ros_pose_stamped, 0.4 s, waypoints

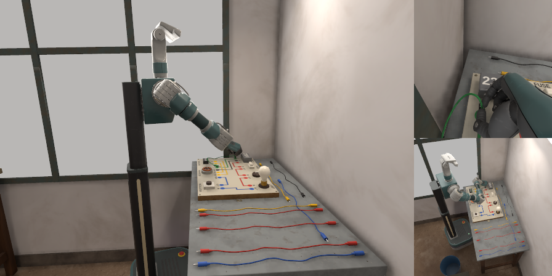R 538 192 853, 22 39 -89, 88 -47 1, 0, tips 19 36 107, 19 54 107, 7 45 63, -10 43 56, -22 42 51. Base. Camera -75 -1246 1323, 27 94 -22, 96 -28 -2
pose: {position: {x: 0.5381, y: 0.1920, z: 0.8526}, orientation: {x: -0.834, y: -0.500, z: -0.201, w: 0.114}}
gripper: {position: 0.0000}
thumb: {thumb_x: 0.0192, thumb_y: 0.0360, thumb_z: 0.1065}
index: {index_x: 0.0193, index_y: 0.0541, index_z: 0.1071}
middle: {middle_x: 0.0066, middle_y: 0.0445, middle_z: 0.0629}
ring: {ring_x: -0.0102, ring_y: 0.0430, ring_z: 0.0558}
little: {little_x: -0.0220, little_y: 0.0419, little_z: 0.0507}
base: {forward: 0.0000, left: 0.0000, turn_left: 0.000}

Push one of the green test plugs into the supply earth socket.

pose: {position: {x: 0.5359, y: 0.1923, z: 0.8375}, orientation: {x: -0.836, y: -0.500, z: -0.196, w: 0.113}}
thumb: {thumb_x: 0.0210, thumb_y: 0.0612, thumb_z: 0.0887}
index: {index_x: 0.0240, index_y: 0.0318, index_z: 0.0898}
middle: {middle_x: 0.0066, middle_y: 0.0446, middle_z: 0.0628}
ring: {ring_x: -0.0104, ring_y: 0.0427, ring_z: 0.0560}
little: {little_x: -0.0214, little_y: 0.0415, little_z: 0.0508}
base: {forward: -0.0002, left: 0.0000, turn_left: 0.000}
